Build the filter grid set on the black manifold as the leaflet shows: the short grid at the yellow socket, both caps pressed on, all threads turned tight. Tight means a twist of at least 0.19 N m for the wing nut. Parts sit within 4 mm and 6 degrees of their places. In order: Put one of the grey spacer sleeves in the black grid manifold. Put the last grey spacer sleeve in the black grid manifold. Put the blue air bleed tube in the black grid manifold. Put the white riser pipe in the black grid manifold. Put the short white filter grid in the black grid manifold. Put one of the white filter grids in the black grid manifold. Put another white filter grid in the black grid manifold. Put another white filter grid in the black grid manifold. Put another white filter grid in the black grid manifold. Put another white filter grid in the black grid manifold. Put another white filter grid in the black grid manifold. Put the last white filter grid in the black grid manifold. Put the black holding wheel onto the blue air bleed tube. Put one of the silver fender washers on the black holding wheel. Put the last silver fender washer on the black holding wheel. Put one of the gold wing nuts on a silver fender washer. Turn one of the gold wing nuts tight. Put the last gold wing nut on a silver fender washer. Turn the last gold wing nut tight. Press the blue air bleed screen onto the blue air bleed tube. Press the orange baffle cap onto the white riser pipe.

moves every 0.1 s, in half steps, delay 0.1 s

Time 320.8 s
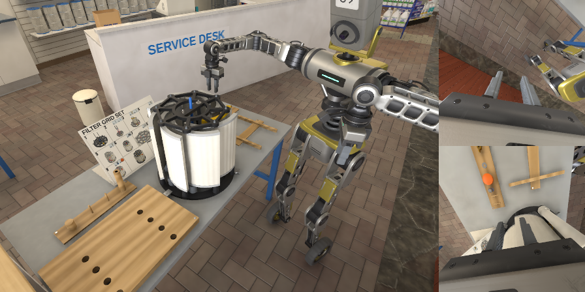C540 R495653549500600500581500441033e553601589 L592625387500600500530500596039e656584357

R510592577e540510517
R513592578e535510514
R510592577e527508510
R510592577
R512592576
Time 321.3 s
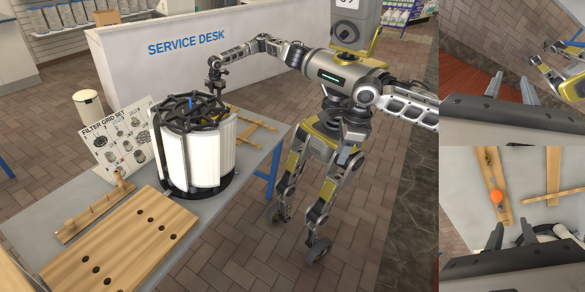C540 R498676569501600499581499442036e563605593 L592625387500600500530500596039e656583357

R512590576
R511590574e470482490
R510582567500502500503e450476480
R509568556e449486476
R504552542501500502500e455496476
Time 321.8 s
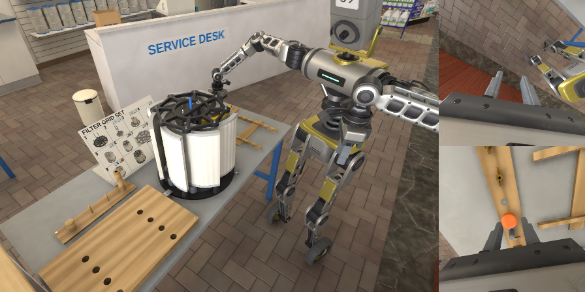C540 R502703591501600499581499441039e557602591 L592625387500600500530500596039e656583357

R504544532e455502474
R501542522e456508471
R500544510e456516465
R500536503e467520472
R500518500
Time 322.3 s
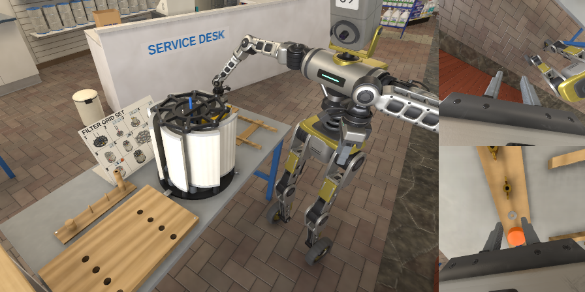C540 R502716598501600500581499441039e544603583 L592625387500600500530500596039e656584357

hold
hold
hold
R500500500
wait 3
R502516499501500502496
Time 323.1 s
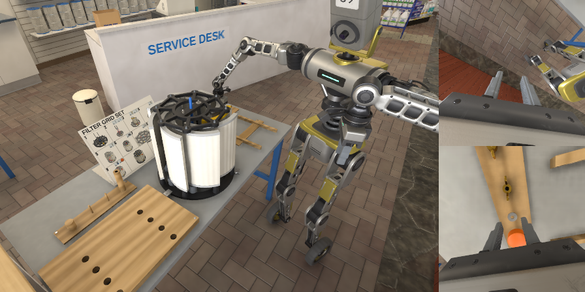C540 R502717598500600500581500441039e542605581 L592625387500600500530500596039e656583357

R502532499
R502534499500500500500e488528484
R502528499e494526489
R503518500e495520494
R500510500e500510497
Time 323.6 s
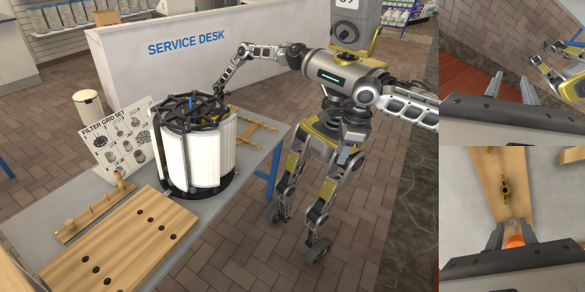C540 R503724597500600500581500441035e540610578 L592625387500600500530500596039e656583357

R498506501
R500504500
hold
R500502500500500500465
hold
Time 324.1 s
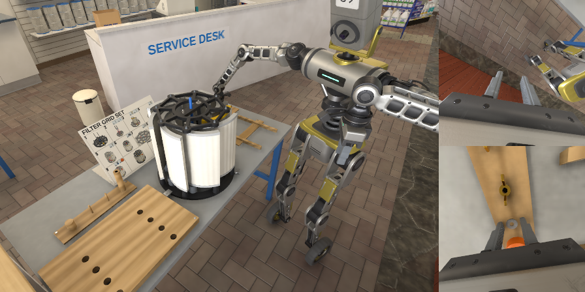C540 R503725597500600500581500441034e539612577 L592625387500600500530500596039e656583357

hold
hold
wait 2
R502476499
R500448497
R497434492
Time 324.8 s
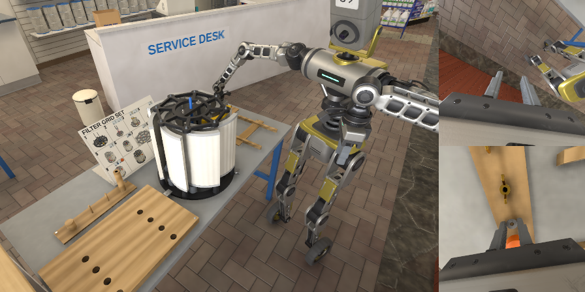C540 R503722597500600500581500441023e540609579 L592625387500600500530500596039e656583357

R492436483
R488442477
R484446469
R480434453
R473416440
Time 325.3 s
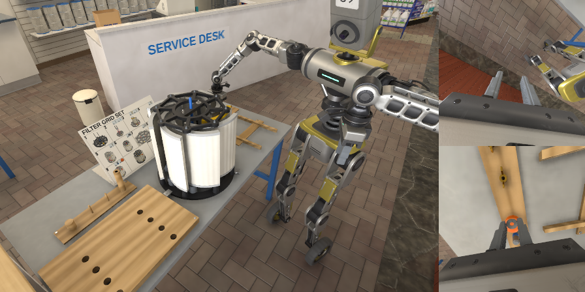C540 R500706592500600500581500441023e550600587 L592625387500600500530500596039e656583357

R469406436
R468404434
R468404431
R470406433
R467406432
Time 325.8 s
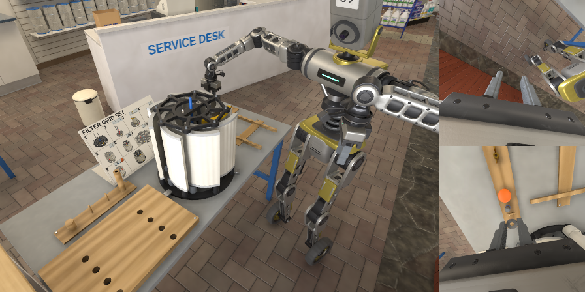C540 R491678573499600500581501441023e556596590 L592625387500600500530500596039e656583357

R466406431
R467408430
R466408428
R465410426
R465412426
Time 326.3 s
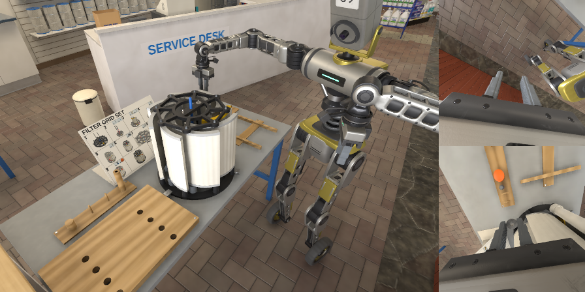C540 R482652554500600500581500441023e548597586 L592625387500600500530500596039e656583357

R464416422
R464422422
R470438430
R476456441
R479470446
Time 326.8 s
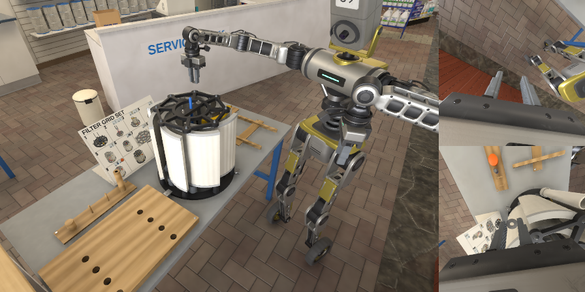C540 R473632535500600500581500441023e532596572 L592625387500600500530500596039e656583357

R478476441
R474478422e463482438
R469482398
R468488387498502501500
R468494384
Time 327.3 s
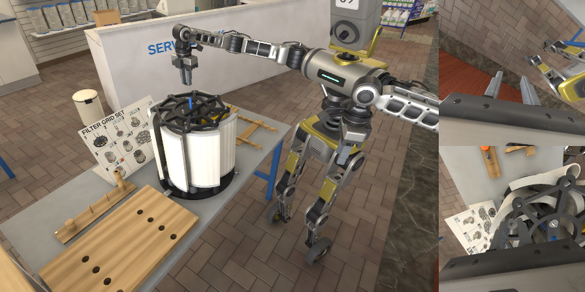C540 R465625511500600500581500441023e522593554 L592625387500600500530500596039e656584357

R472498383
R481500384501500502500
R492504399
R505506416
R520508440
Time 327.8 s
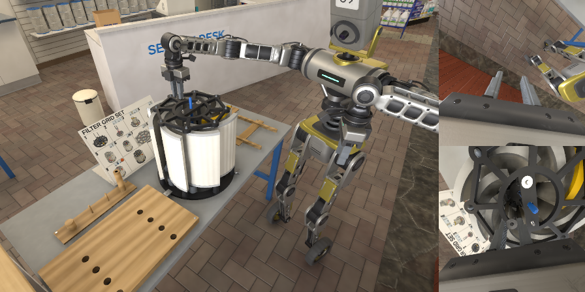C540 R460624483500600500580500440023e515589525 L592625387500600500530500596039e656584357

R529508458
R531512472500498500500
R528516481
R517512492
hold
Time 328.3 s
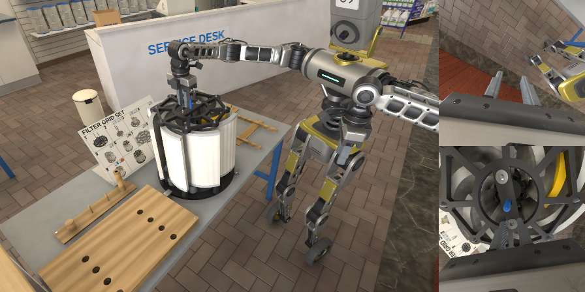C540 R468628472500600501581501441023e515591522 L592625387500600500530500596039e656584357

R500500500
hold
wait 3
R499502498
R496504495
R492506493
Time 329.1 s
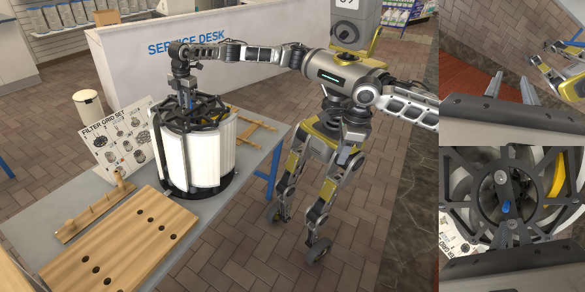C540 R467628471500600500581500441023e515592523 L592625387500600500530500596039e656584357

R492506493
R494506495
R495506494
R495506494
R498508497
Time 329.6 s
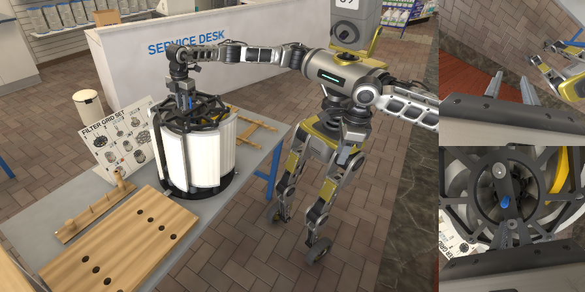C540 R466630470500600500581500441023e515592520 L592625387500600500530500596039e656584357

R500510500
R498510501
R498510501
R500510500
R500510500
